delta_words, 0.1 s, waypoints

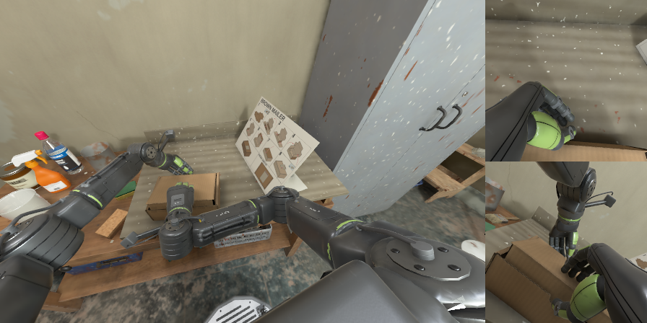R -215 481 312, -18 88 44, -23 -47 85, 43, tips 15 18 123, 21 76 125, 4 77 126, -13 76 122, -27 78 109. L -230 515 489, 64 77 -3, 41 -36 -84, 5, tips 14 -37 124, 21 -56 126, 4 -56 125, -12 -57 121, -28 -59 109. Base. Head -24 43. Camera 660, 0 68 73, 100 0 0

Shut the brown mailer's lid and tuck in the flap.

R down 11 near 3 tipaway 1 close 1t500501501i500499500m500498500r500500500l500500500 L right 1 close 1t500500500i500500500m500500500r500499500l500500500 B501500500 E499500
